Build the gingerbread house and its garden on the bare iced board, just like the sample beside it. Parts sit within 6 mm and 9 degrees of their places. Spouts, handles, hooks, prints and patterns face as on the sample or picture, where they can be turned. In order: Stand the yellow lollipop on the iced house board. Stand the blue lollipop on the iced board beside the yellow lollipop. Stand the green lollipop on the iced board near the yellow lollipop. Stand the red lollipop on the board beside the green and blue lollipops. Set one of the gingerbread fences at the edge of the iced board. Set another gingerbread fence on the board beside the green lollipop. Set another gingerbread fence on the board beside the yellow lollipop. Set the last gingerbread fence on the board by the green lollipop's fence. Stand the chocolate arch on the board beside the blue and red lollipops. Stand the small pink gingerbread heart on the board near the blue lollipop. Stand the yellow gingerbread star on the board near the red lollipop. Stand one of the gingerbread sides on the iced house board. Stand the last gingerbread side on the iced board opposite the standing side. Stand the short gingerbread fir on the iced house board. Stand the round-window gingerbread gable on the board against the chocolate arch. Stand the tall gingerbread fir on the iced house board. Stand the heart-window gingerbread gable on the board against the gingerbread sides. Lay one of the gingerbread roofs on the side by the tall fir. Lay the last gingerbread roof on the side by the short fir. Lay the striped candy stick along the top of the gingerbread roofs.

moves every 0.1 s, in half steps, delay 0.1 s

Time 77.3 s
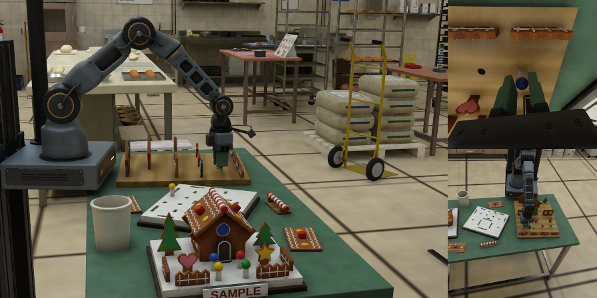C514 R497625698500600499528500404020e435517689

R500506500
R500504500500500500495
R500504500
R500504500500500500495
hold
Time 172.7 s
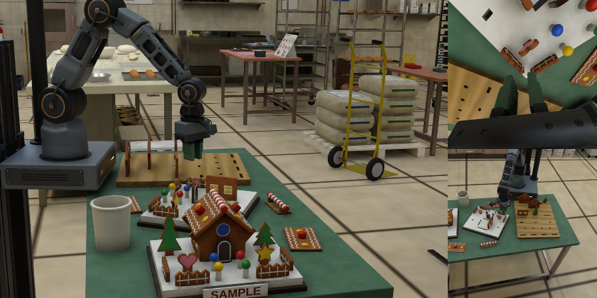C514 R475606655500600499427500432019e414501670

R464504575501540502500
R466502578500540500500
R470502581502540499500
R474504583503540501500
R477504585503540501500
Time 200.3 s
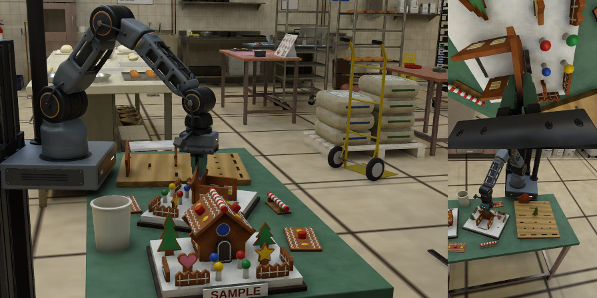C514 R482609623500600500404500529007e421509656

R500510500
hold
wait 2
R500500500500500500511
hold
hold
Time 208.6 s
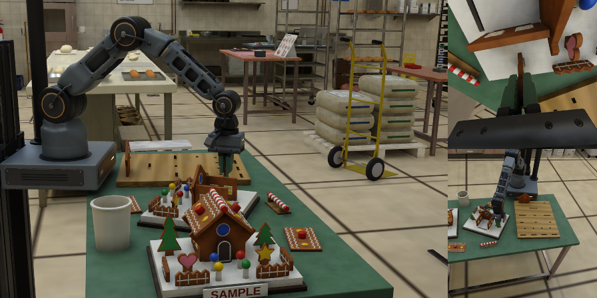C514 R501614646500600499404500529007e433516665

hold
R500502500500500500511
hold
hold
hold
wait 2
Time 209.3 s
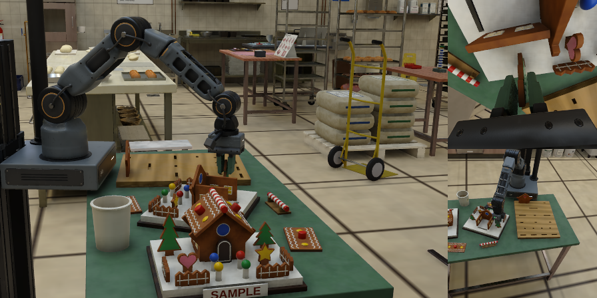C514 R501614646500600499404500529018e433516665

hold
hold
hold
R500476500
R500454500
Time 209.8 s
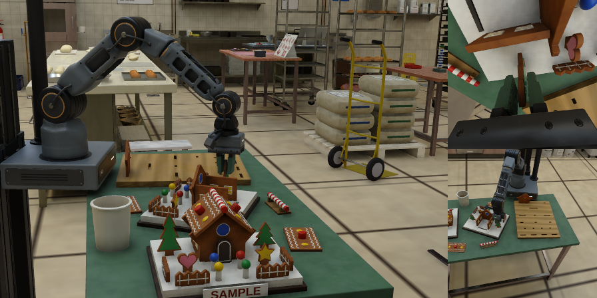C514 R500614646500600499404500529018e433516665

R500438500
R497438502
R480444506
R459456511
R435480517
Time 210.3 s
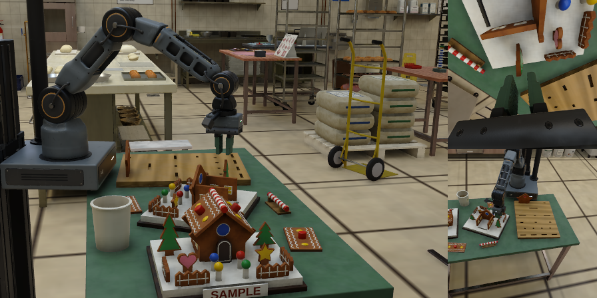C514 R498599646500600499404500529018e427510666

R418504521
R409522525
R412528523
R430532518
R455532511
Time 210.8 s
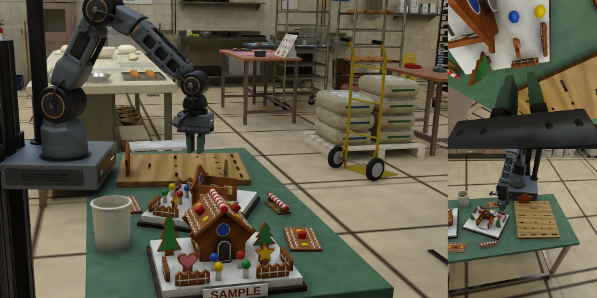C514 R476602652500600499404500529018e413500670

R478522507
R494508502
R500500500
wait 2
R500490500e500490500
R500472500e500472500
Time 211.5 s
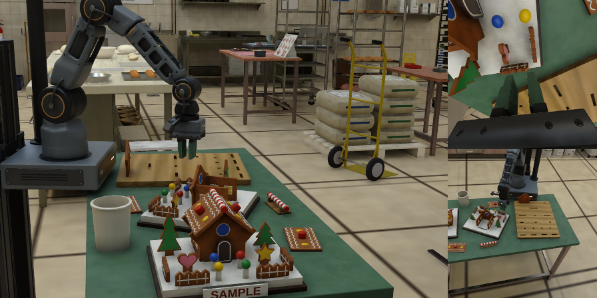C514 R472605653500600499404500529018e411499670

R500458500e500458500
R500456500e502456499
R500466500e502464499
R500480500e502478499
R500494500
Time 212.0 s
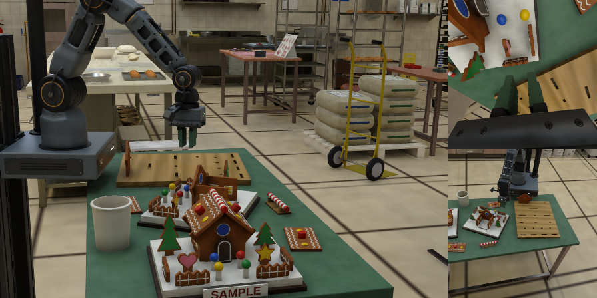C514 R472596653500600499404500529018e411490671

hold
hold
hold
B500500499
B497500494
B491500483
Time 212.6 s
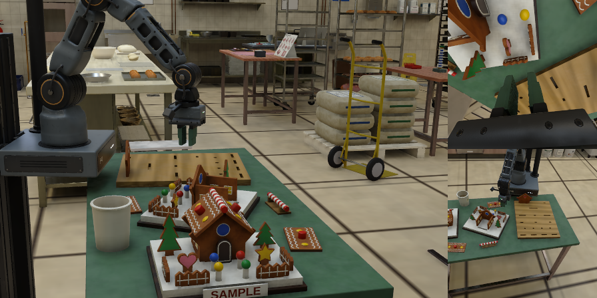C514 R472595653500600499404500529018e411489670

B483500468
R497498499502500499500 B476501453
B469502441
R499500498 B464502432
B461503428
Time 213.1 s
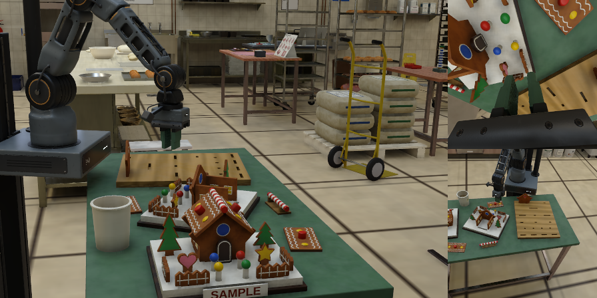C514 R458595640500600500409500541018e399489665

R499500499 B460503425
B460503425
B462503431
B466502438
B472502449
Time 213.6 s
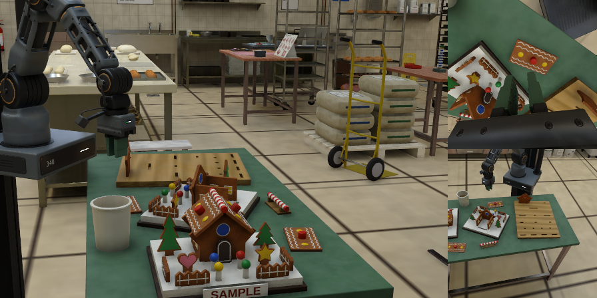C514 R424595618500600500423500564018e374489658

R502500501 B478501461
B486501475
R504500502 B495501489
B508500490
B524500478
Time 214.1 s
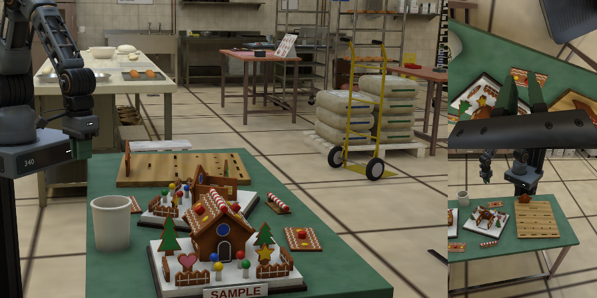C514 R405595612500600500432500573018e361489658

B540499462
R502502496 B550498450
B554498446
B552498450
B544498458
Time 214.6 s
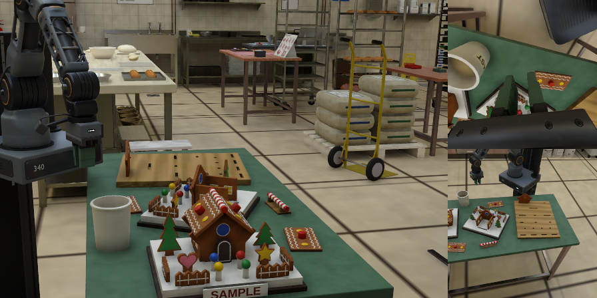C514 R412595591500600500441500581018e373489642

B531499470
hold
R499498504
hold
hold
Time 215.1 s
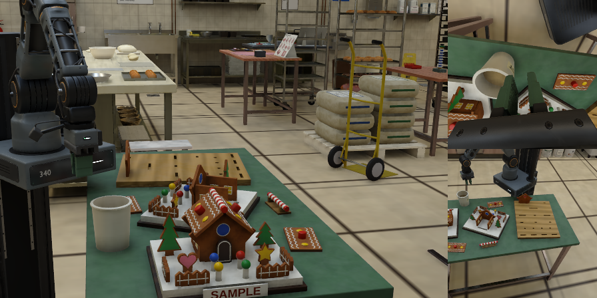C514 R414595577500600500449500586018e380489631

hold
hold
hold
hold
E502500
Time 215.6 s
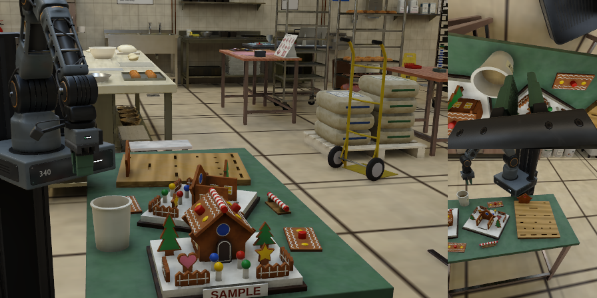C514 R414595577500600500448500586018e380489631

E516503
E544508
E578515
E611521
E634525
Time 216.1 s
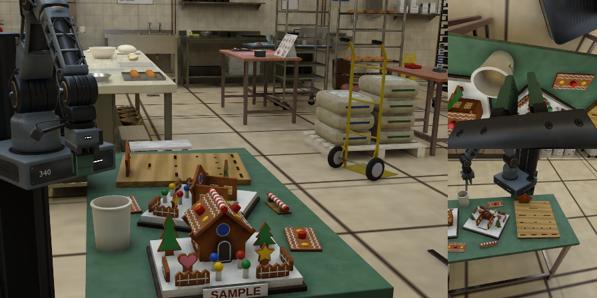C514 R414595577500600500448500586018e380489631

E644527
E641526
E623523
E594517
E558510
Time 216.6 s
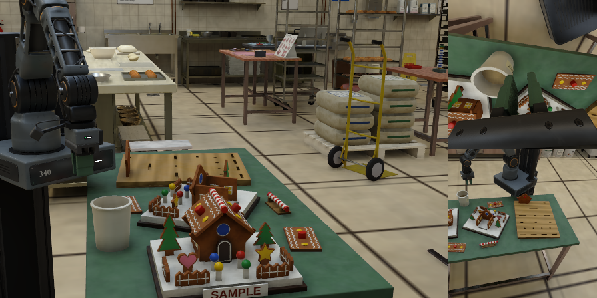C514 R414595577500600500448500586018e380489631

hold
hold
hold
hold
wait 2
R507490525500494500500
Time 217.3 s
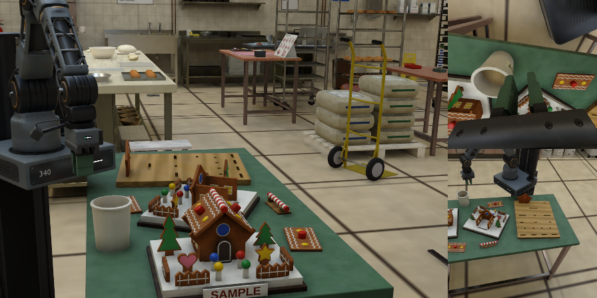C514 R414595577500600500448500586018e380489631

R513482554500486500500
R519482584500478500500
R521492598500472500500
R523498606500470500500
R522498608500470500500
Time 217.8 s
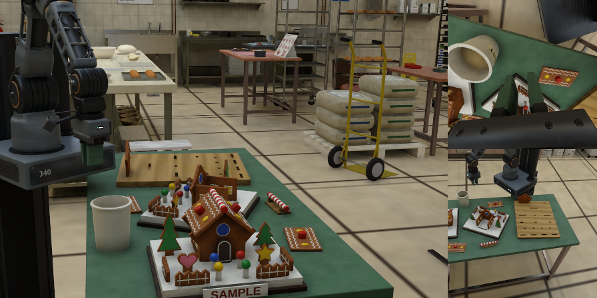C514 R418592592500600500437500577018e378485641

R520498609502470499500
R518498609502472499500
R516498610502472499500
R512498611502470499500
R510498609502470499500
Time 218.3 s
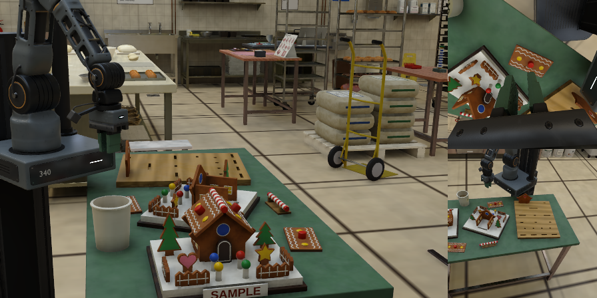C514 R423592621500600499419500558018e372482654

R508498610502470499500
R506498612502470499500
R504498611502470499500
R502498612502470499500
R499498610502470501500
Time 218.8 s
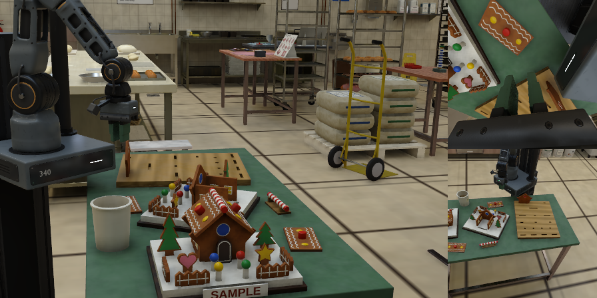C514 R425591649500600499406501534018e366481660

R496498611502472501500
R494498612502472499500
R492498612502470499500
R489500609502470499500
R489514601502474501500
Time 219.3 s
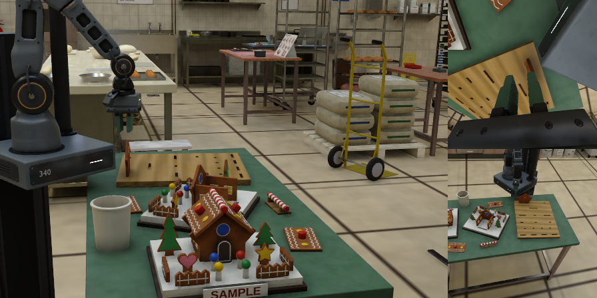C514 R423591678500600499400500508018e365481662

R489530588502478501500
R494544562502484499500
R497548534502490499500
R499532513
R499512504
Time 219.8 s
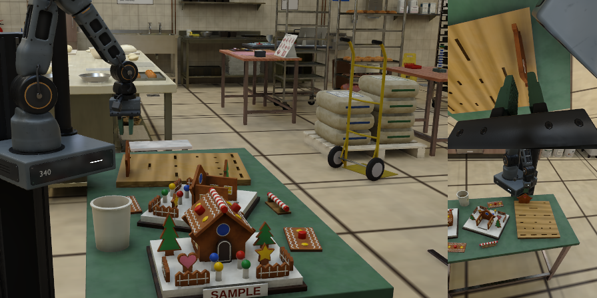C514 R421599697500600500400500490018e375482669

hold
hold
R504514499500502500495
R505532496
R505548496
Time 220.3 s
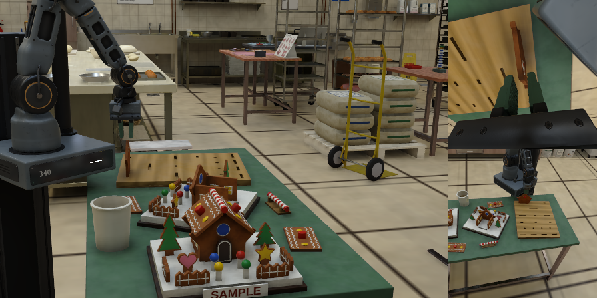C514 R421601697500600500400500491018e378483671

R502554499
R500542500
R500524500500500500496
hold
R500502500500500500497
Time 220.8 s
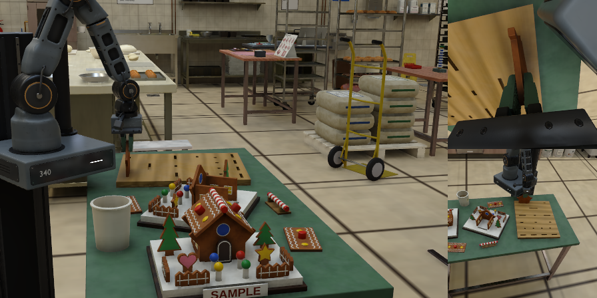C514 R422612697500600500400500491009e387487676

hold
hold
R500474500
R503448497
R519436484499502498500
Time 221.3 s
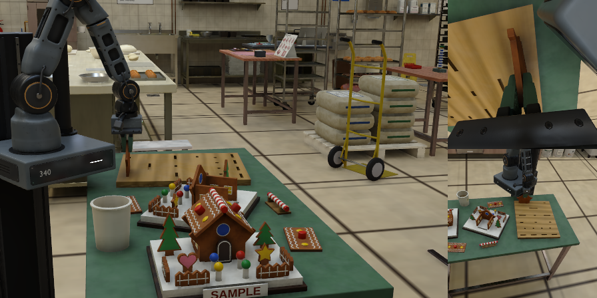C514 R422611697499600500400499491008e386486676

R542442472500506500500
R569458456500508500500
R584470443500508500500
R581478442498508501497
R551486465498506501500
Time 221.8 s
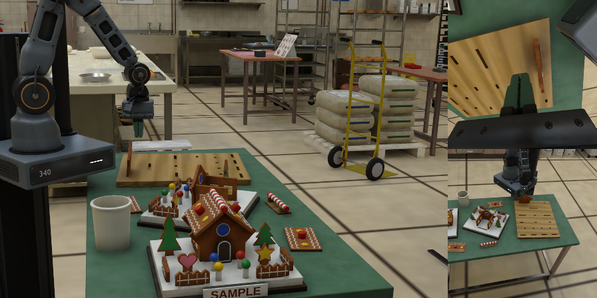C514 R434598688500600501400500496001e382484668

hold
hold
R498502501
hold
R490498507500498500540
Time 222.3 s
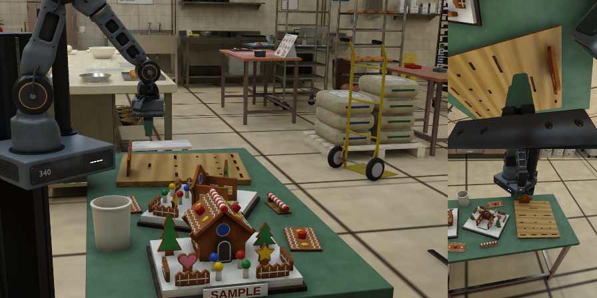C514 R441596684500600500400500498000e384485667

R469492521500496500540
R444494536500494500540
R425506550500492500540
R425520550500492500540
R440530539502494499537
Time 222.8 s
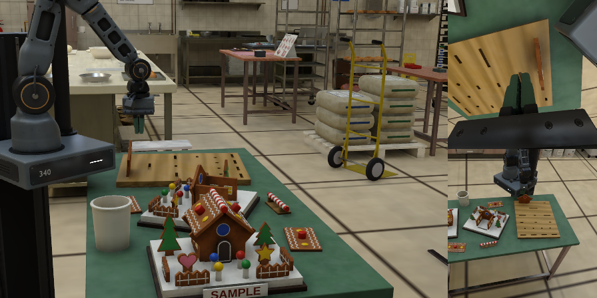C514 R430595691500600500400500494007e378483668

R461528525502496501500
R482516511
hold
R500500500500500500500
hold
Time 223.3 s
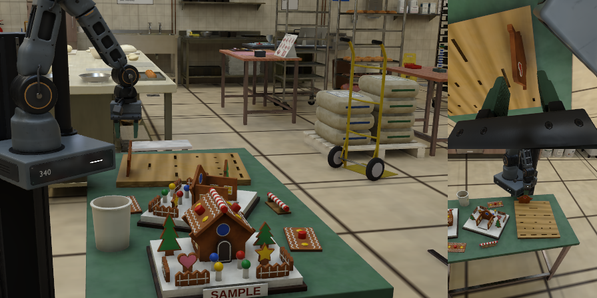C514 R421600697500600500400500491044e377483670

hold
R500514500
R501532502
R501548502
R501554502500500500495
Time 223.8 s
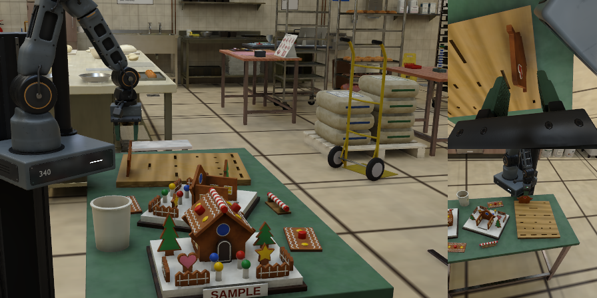C514 R421604697500600500400500491044e380484672

R498542501
R498522501
R499508498
R499502498500500500495
R500500500
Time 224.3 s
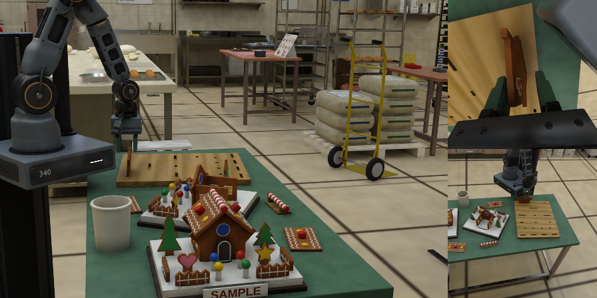C514 R421612697500600500400500491039e388487677

R500500500500500500495
hold
R500500500500500500495
hold
R500498500500500500495
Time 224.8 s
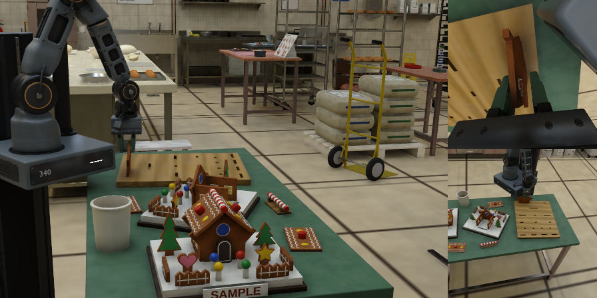C514 R421612697500600500400500491024e388487677

hold
R500500500500500500495
hold
R500500500500500500496
hold
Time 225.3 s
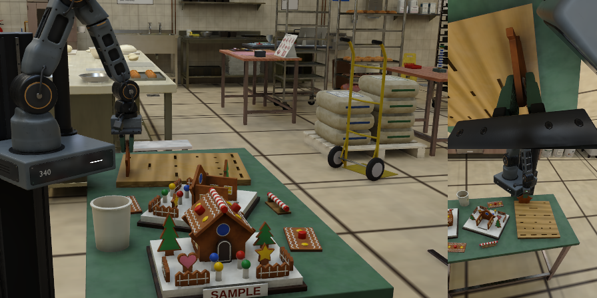C514 R421612697500600500400500491014e388487677

R500500500500500500497
R500500500
R500498500500500500497
R500492500
R500484500
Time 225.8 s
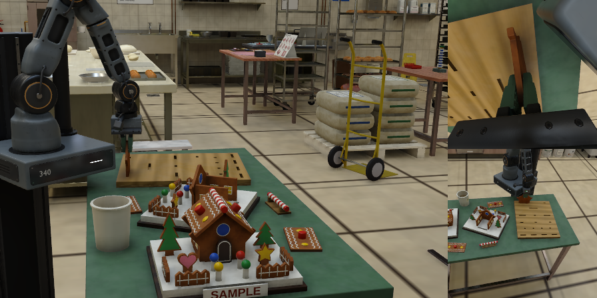C514 R421612697499600500400499491008e388487677

R500472500
R501460498
R512448490
R526442482500502500500
R551448467500506500500
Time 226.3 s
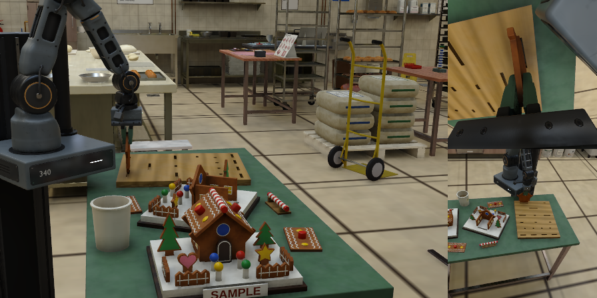C514 R422604696500600500400500491007e381484672

R574458452500508500500
R589468440500510500500
R592476435499510498500
R593478433498510499500
R593478431498510501500
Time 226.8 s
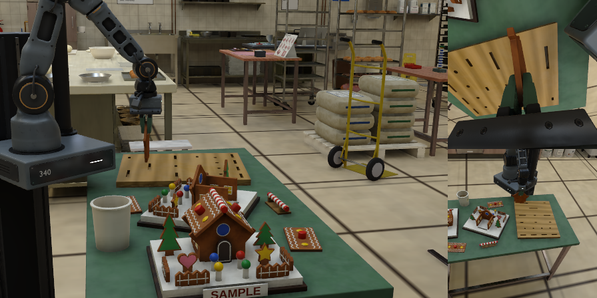C514 R441593684500600501400500498007e383484667

R590478429500512500500
R588478428499512498500
R587476424498510499500
R586478422498510501500
R584478421500510500500
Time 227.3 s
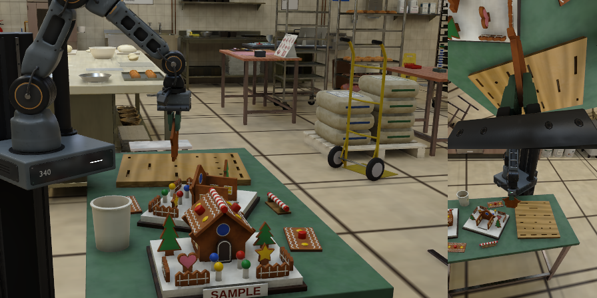C514 R464587666500600500400500508007e395488662

R581478419499510498500
R577476418499512498500
R576478415500512500500
R573478413500510500500
R570478410498510499500
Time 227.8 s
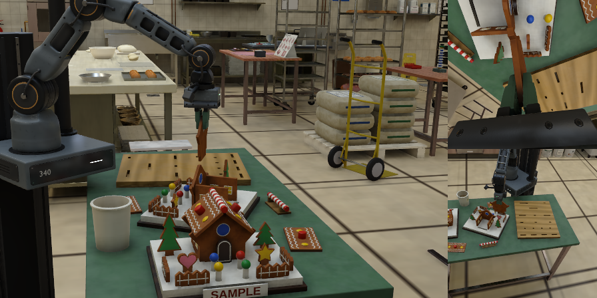C514 R485581644500600501402499518007e409497654

R567482411498510499500
R563492412499510498500
R557516422500508500500
R548538435500508500500
R532554458
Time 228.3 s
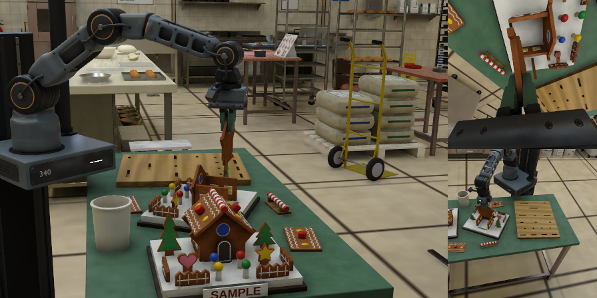C514 R502579621500600500403499526007e422513644

R515554479
R505534495
R502512499
hold
hold
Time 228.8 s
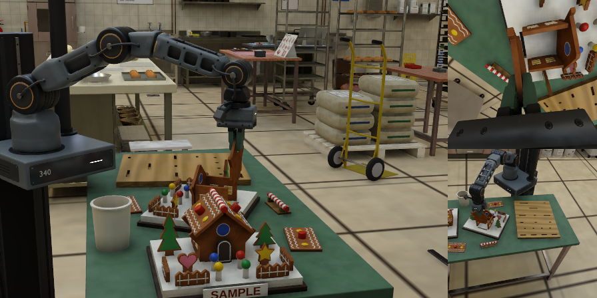C514 R507589615500600500404499528007e428523640

hold
hold
R498518501500502500500
R498536501
R500552500
R500556500
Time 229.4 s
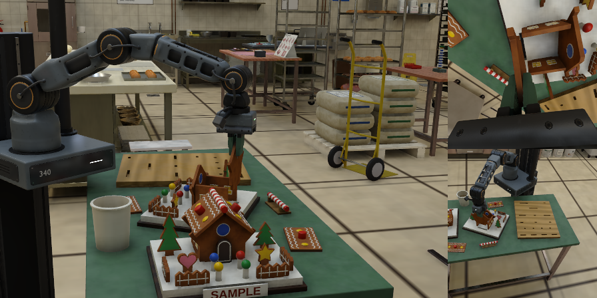C514 R507594616500600500404500529007e428523640

R500558500
R500548500
R500530500
hold
hold
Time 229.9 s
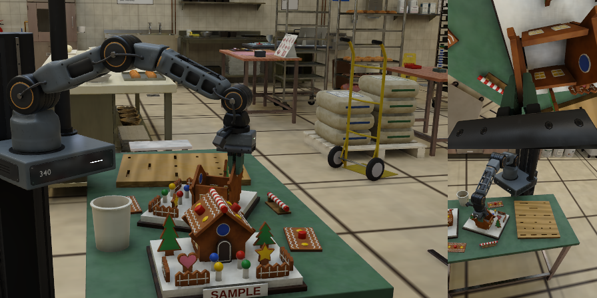C514 R507606616500600500404500529007e430528639

hold
R498502501
R494504502
R496506501
R498508501
R500514500
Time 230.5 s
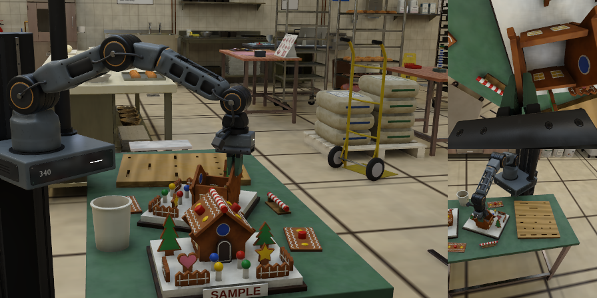C514 R506607616500600500404500529007e430528639

R500518500
R500520500
R500518500
hold
R500502500
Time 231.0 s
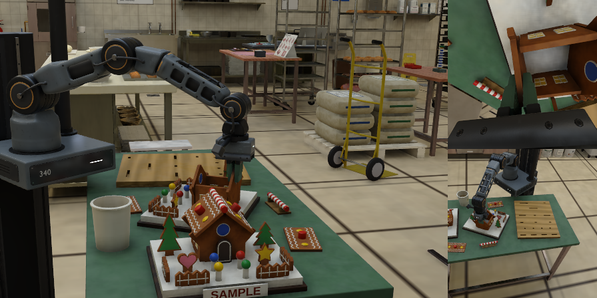C514 R506611616500600500404500529007e431530639

hold
hold
R500500500500500500512
hold
hold
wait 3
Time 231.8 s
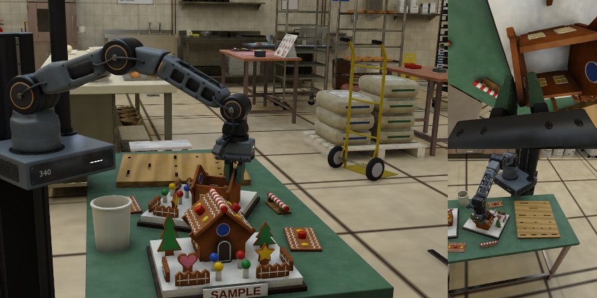C514 R506611616500600500404500529019e431530639

hold
hold
hold
R500472500
R500446500
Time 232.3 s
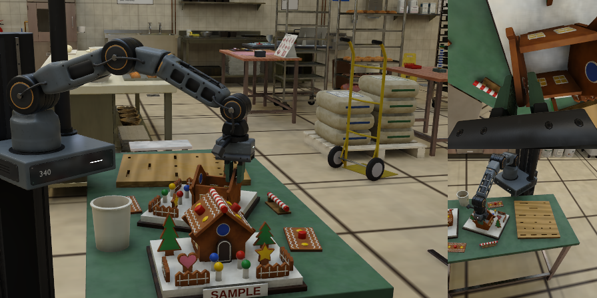C514 R506611616500600500404499529019e431530639

R498428501
R492432500500498500511
R469442507502494499500
R438460515504486499500
R411486523506480498500
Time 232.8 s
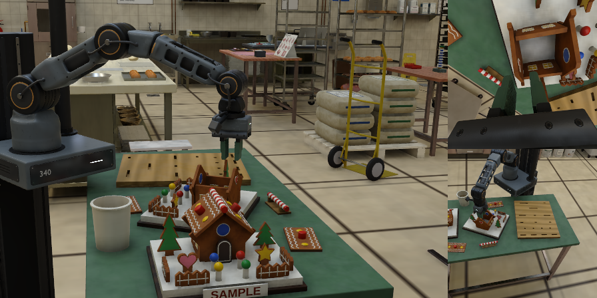C514 R502595617500600501403500526029e426520640

R397508526508478500500
R393518526508476500500
R391520526508476500500
R389522527508476500500
R391522526509476502500
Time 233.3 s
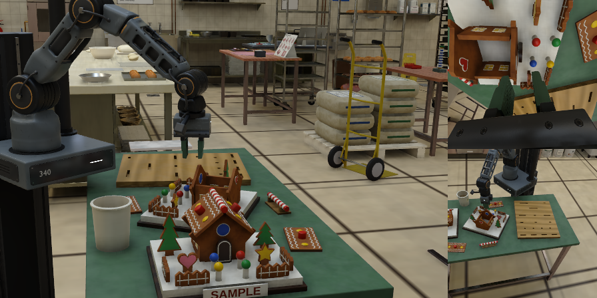C514 R475597624501600508400501506030e410500643

R393524526509476502500
R395528525509478502500
R399532526509478502500
R405538524507480502500
R412546520507482502500
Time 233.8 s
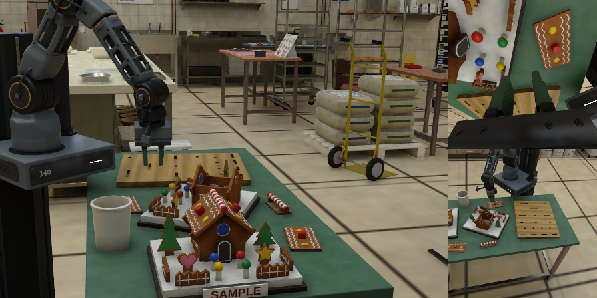C514 R447604631498599515401501485030e397491645

R422552518507482502500
R435562514505486503500
R449568512503490503500
R467566509502494501500
R483558505502496499500
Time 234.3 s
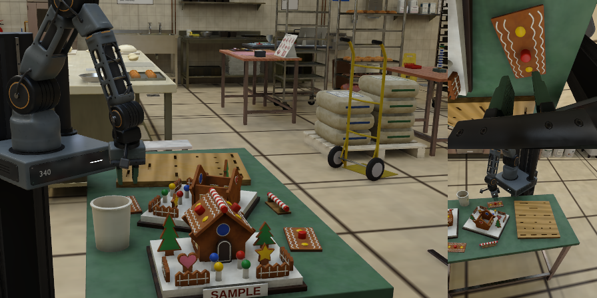C514 R430619635494598519404500473030e399493642

R494536500500498500500
hold
R500500500
hold
hold
